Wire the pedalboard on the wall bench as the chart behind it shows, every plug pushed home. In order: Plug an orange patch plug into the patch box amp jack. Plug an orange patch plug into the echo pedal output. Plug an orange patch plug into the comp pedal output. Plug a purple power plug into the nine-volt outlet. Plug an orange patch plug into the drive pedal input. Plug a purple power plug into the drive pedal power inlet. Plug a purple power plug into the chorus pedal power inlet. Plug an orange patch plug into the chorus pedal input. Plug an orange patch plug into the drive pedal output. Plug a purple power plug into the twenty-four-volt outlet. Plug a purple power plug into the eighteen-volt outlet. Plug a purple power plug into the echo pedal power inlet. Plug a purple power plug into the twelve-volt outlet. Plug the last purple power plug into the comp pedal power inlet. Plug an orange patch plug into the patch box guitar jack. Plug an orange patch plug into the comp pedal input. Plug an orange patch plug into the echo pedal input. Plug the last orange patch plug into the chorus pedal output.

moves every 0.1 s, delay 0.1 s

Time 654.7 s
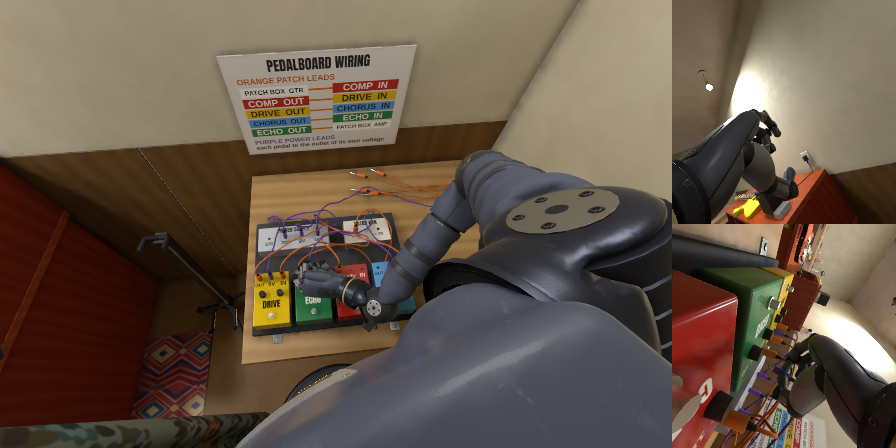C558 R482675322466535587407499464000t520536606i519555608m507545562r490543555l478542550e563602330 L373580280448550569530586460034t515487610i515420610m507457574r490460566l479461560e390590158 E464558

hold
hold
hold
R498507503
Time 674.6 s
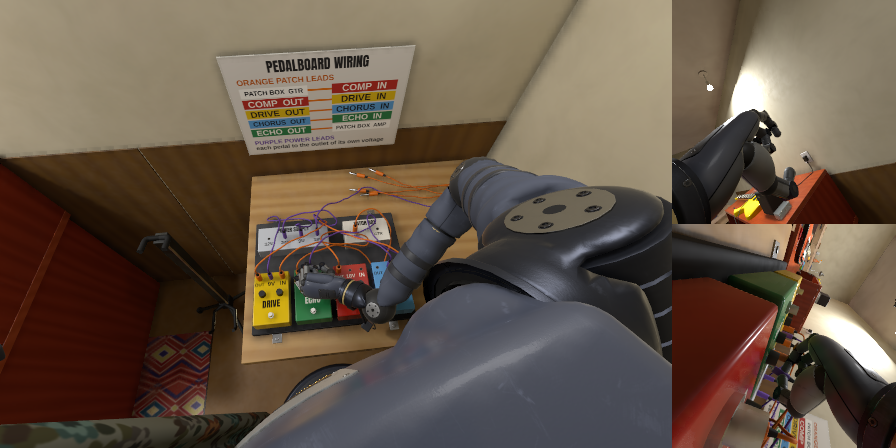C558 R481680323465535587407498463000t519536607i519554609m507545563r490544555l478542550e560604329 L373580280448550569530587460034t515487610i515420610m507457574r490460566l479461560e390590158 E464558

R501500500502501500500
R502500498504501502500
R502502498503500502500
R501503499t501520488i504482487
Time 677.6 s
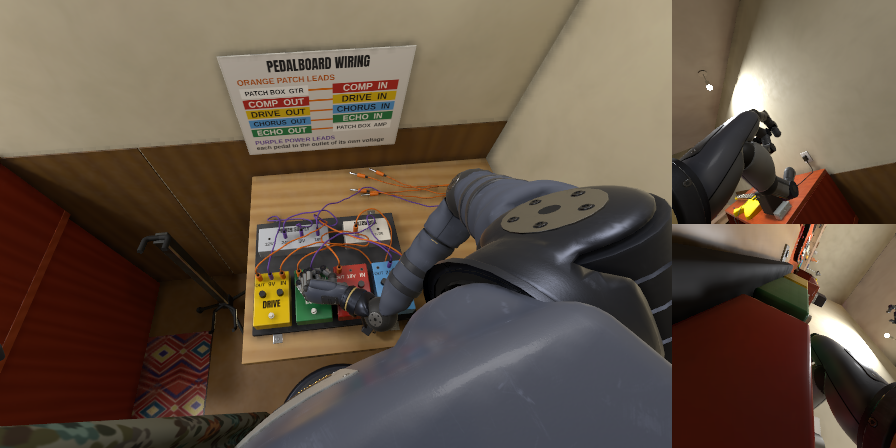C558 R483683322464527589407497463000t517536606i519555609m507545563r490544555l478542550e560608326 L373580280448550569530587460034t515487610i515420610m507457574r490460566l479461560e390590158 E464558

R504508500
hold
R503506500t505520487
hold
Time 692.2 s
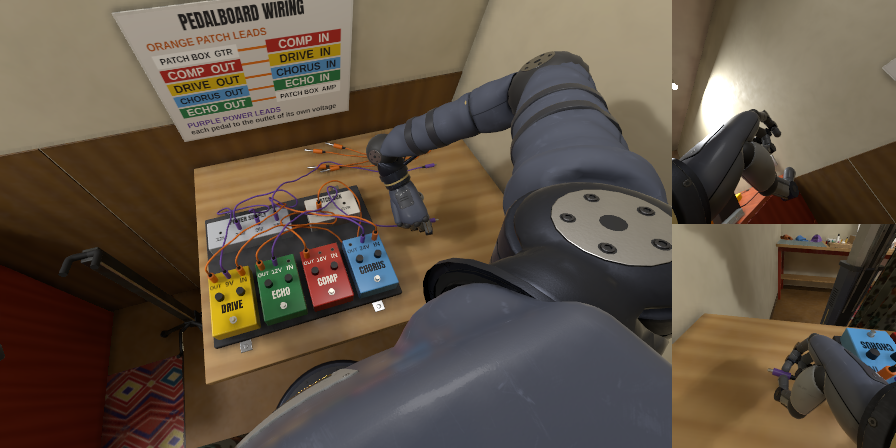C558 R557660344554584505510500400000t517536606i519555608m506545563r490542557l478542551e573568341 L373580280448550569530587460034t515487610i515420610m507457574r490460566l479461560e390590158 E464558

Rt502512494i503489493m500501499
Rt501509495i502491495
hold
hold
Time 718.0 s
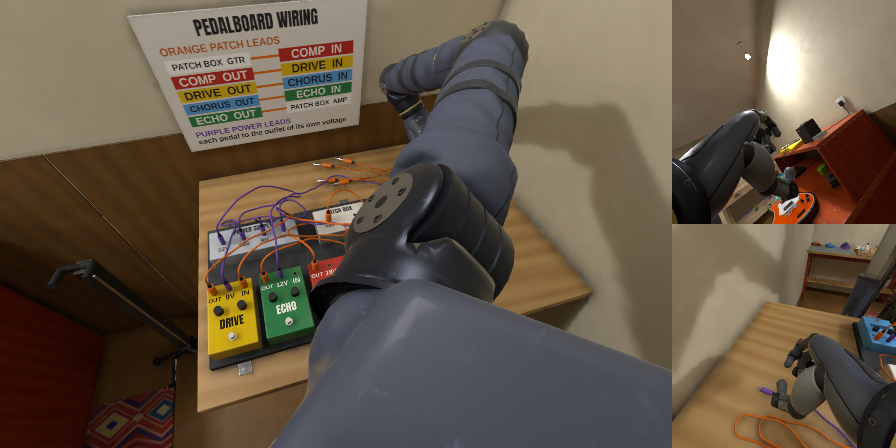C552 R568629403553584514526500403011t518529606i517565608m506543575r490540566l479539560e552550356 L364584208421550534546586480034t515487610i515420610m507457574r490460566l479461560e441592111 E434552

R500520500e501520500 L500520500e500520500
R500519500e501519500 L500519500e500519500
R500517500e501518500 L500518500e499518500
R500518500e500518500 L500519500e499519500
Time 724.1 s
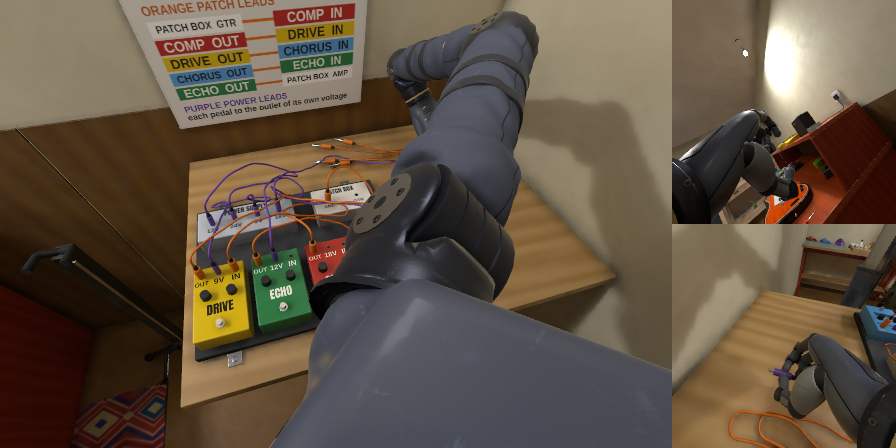C552 R568622402548587511522500402000t517536606i519555608m506545563r490543556l478542551e554549355 L364582208421550534546586480034t515487610i515420610m507457574r490460566l479461560e440592111 E434552

R461470490497499511500t502515492i503486491
R461471491497499511500t502516490i503485489
R460471491497499511500t502518489i504483488e502492498
R460471491496499511500t502520487i504481486e495483499
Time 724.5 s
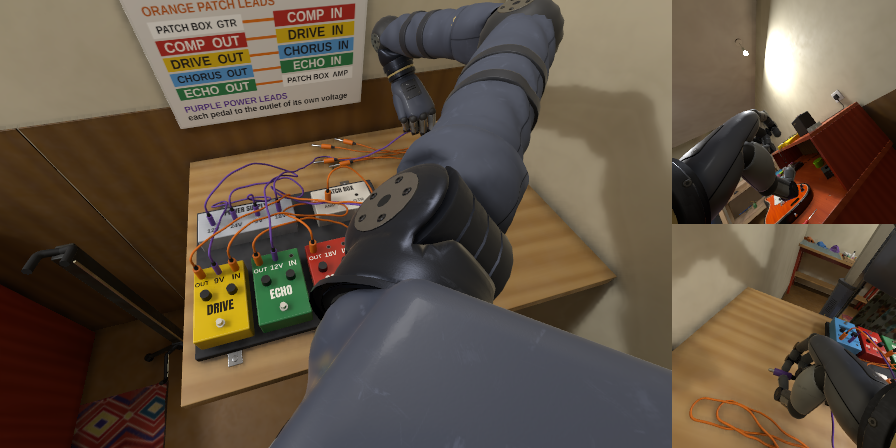C552 R550609398532594507524500403000t518536606i519555608m506545563r490543556l478542551e558544352 L364582208421550534546587480034t515487610i515420610m507457574r490460566l479461560e440592111 E434552

R461471490496499512500e492479500
R460472490497499512500e491478499
R460472491497499512500e489478499
R460472490497499512500e488479500
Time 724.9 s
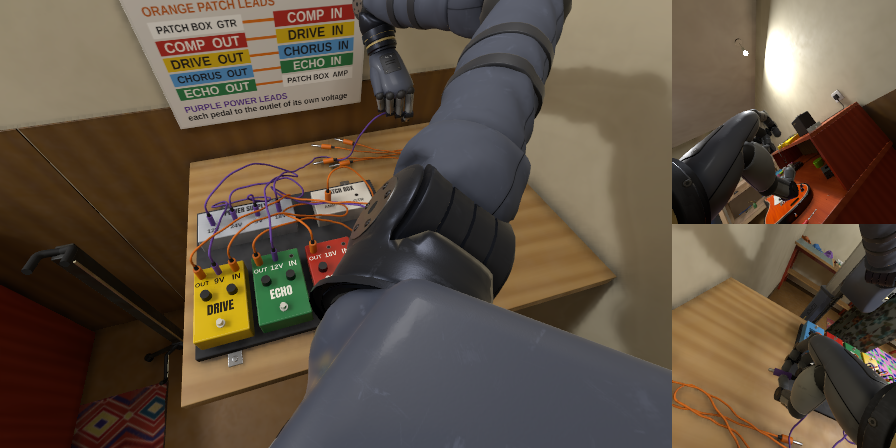C552 R532597393516599503526499403000t518536606i519555608m506545563r490543556l478542551e555536352 L364582208421550534546586480034t515487610i515420610m507457574r490460566l479461560e440592111 E434552

R459474489496499512500e489484500
R458475489496499512500e488487501
R458476488497499512500e490490501
R458477488497499512500e490493502
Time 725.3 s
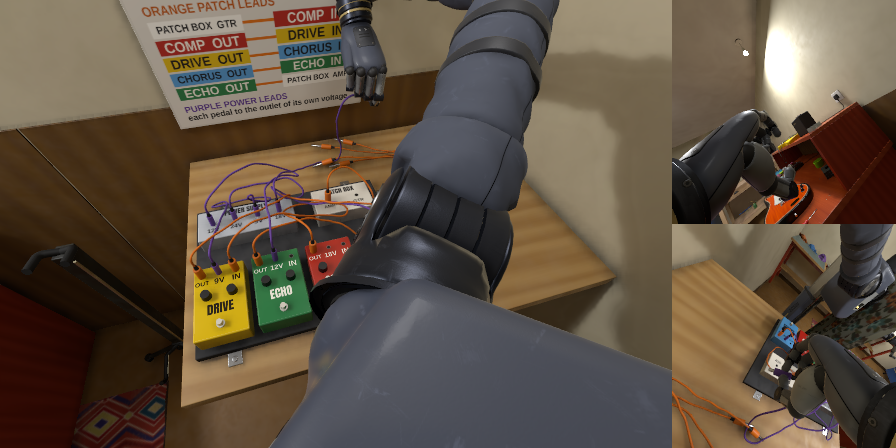C552 R513585388499600498528498404000t518536606i519556608m506545563r490543556l478542551e550528352 L364582208421550534546587480034t515487610i515420610m507457574r490460566l479461560e440592111 E434552

R458478487496499512500e490497503
R458479487496499512500e489499504
R457479487496499512500e488498504
R457479487496499512500e486497504
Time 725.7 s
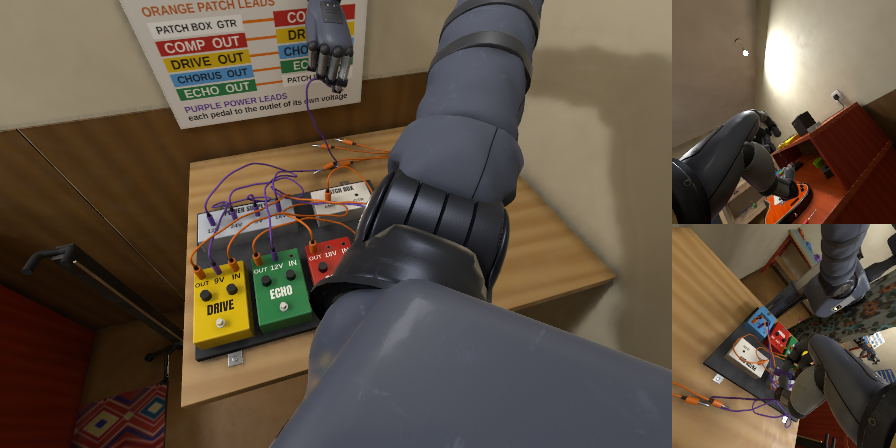C552 R491574381480598492531498405000t517536606i519555608m506545563r490543556l478542551e544525353 L364582208421550534546586480034t515487610i515420610m507457574r490460566l479461560e440592111 E434552

R457479486496499512500e484494503
R457480486496499512500e483492501
R457480485496500513500e486498503
R461482485496500513500e491508506
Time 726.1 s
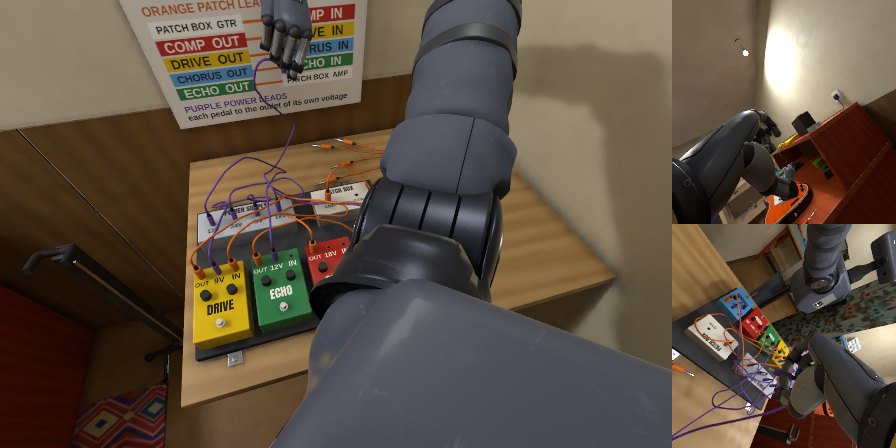C552 R474566375467593486533498406000t517536606i519555608m506545563r490543556l478542551e538523354 L364582208421550534546586480034t515487610i515420610m507457574r490460566l479461560e440592111 E434552

R477490490497500509500e497509505
Re500505503
R500500501499500501500t503518489i504483487
Rt502514492i503486491m500500499l500500499
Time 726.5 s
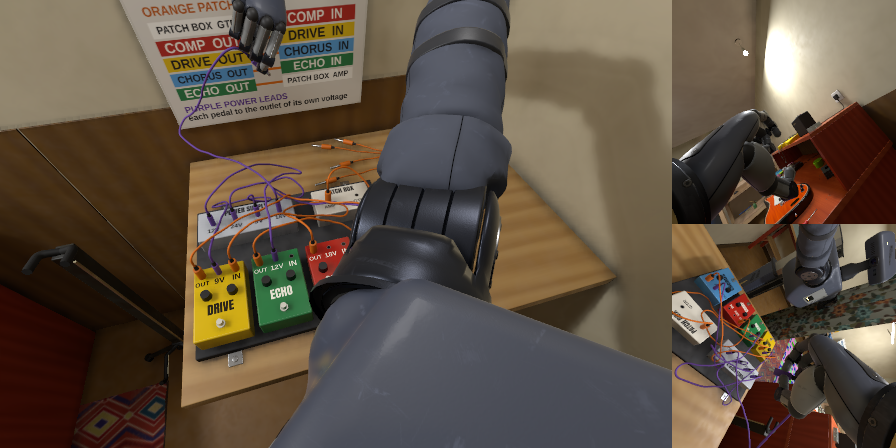C552 R465562371458589483533498406000t517536606i519555608m506545563r490543556l478542551e535525355 L364582208421550534546587480034t515487610i515420610m507457574r490460566l479461560e440592111 E434552

Rt501509495i502490494r500501499
Ri502491494
hold
Rl500500501
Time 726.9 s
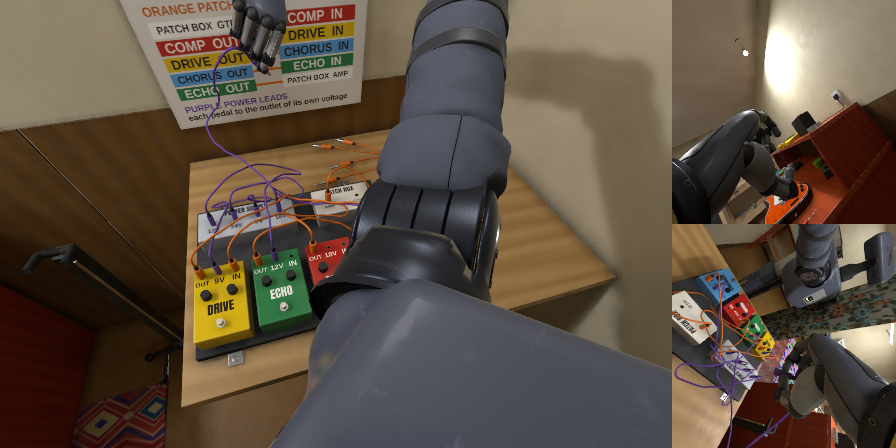C552 R465562371458589482533497406000t518536606i519555608m506545562r490544555l478542550e535525356 L364583208421550534546586480034t515487610i515420610m507457574r490460566l479461560e440592111 E434552

hold
hold
Rm500500501r500499501
R500500499
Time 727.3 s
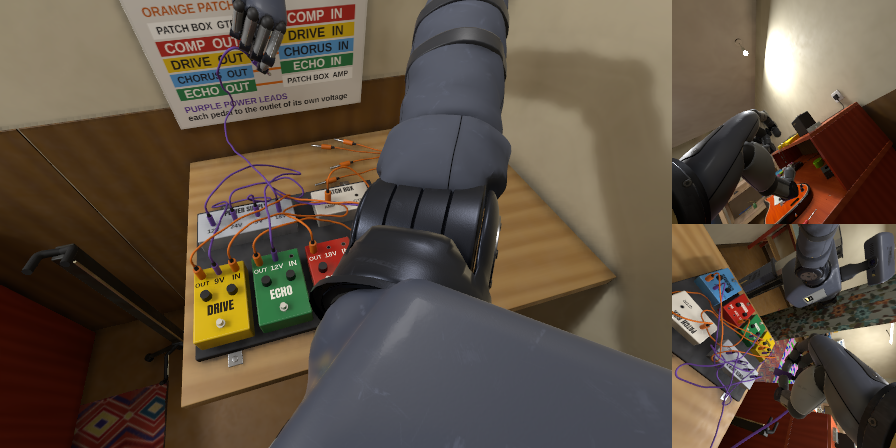C552 R465562371458589482533497406000t518536606i519555608m506545562r490544555l477542551e535525356 L364583208421550534546586480034t515487610i515420610m507457574r490460566l479461560e440592111 E434552

hold
R500500500
hold
hold
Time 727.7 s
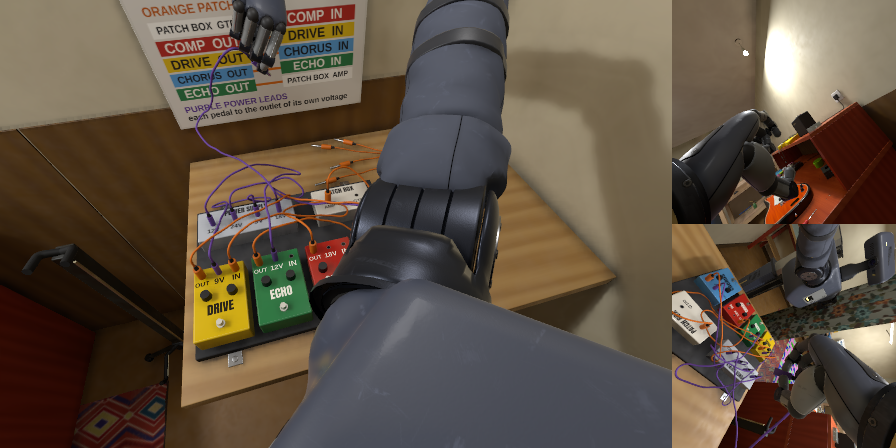C552 R465562371458589482533497406000t518536606i519555608m506545563r490543556l477542551e535525356 L364583208421550534546586480034t515487610i515420610m507457574r490460566l479461560e440592111 E434552

hold
hold
hold
hold
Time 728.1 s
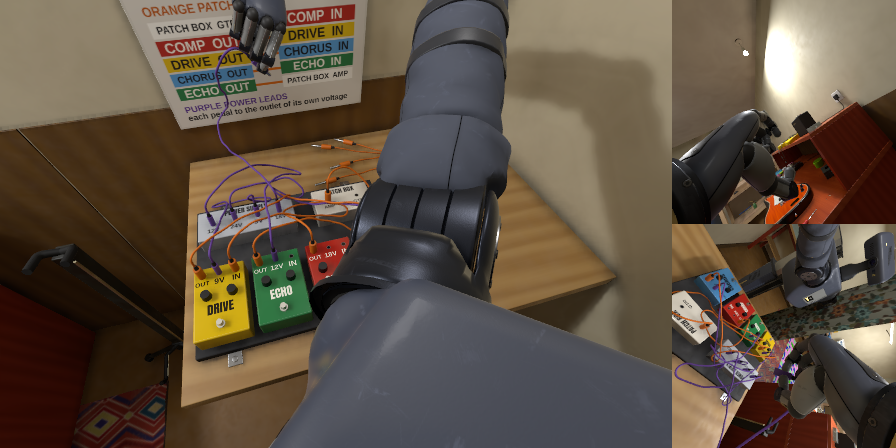C552 R465562371458589482533497406000t518536606i519555608m506545563r490543556l477542551e535525356 L364583208421550534546586480034t515487610i515420610m507457574r490460566l479461560e440592111 E434552

hold
hold
hold
hold
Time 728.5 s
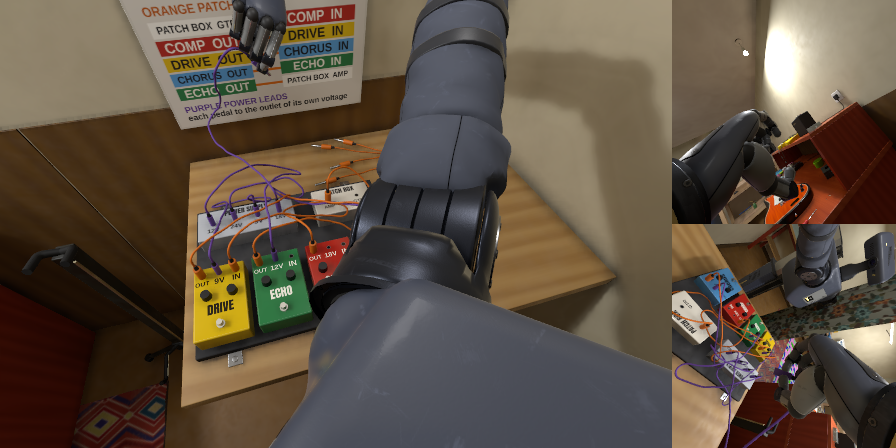C552 R465562371458589482533497406000t518536606i519555608m506545563r490543556l477542551e535525356 L364583208421550534546586480034t515487610i515420610m507457574r490460566l479461560e440592111 E434552

hold
R507507490499500504500
R512513482498499507500
R512512484497499507500t501510495i502490494l501500500
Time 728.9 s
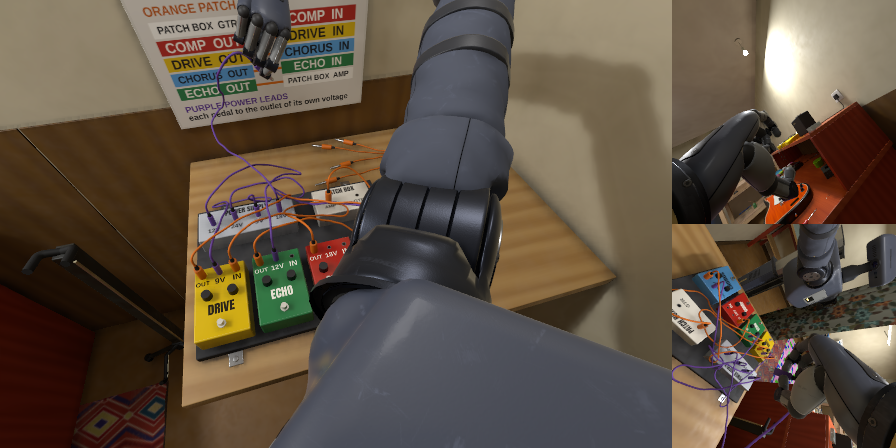C552 R467564368454587481534498406000t518536606i519555608m506545563r490543556l477542551e539528356 L364583208421550534546586480034t515487610i515420610m507457574r490460566l479461560e441592111 E434552

R507507489498499504500t501512494i502488493e513534504
R506506492498500503500t501511494
R506506492498500503500t501509495i501491494
R503506491499499503500
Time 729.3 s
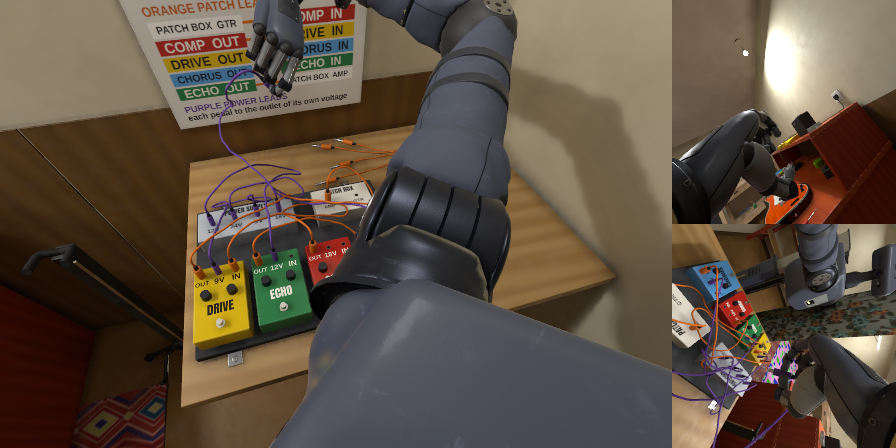C552 R470567364448583479534497406000t517536606i521555608m506545563r490543556l478542551e547546358 L364583208421550534546586480034t515487610i515420610m507457574r490460566l479461560e440592111 E434552

R502506491499498503500t501510495i500490494e496532501 Le500500500
R504507492499499502500e506512497
R506506491499500502500t501509495i501491494e507514496
R506504491499500503500e504520496
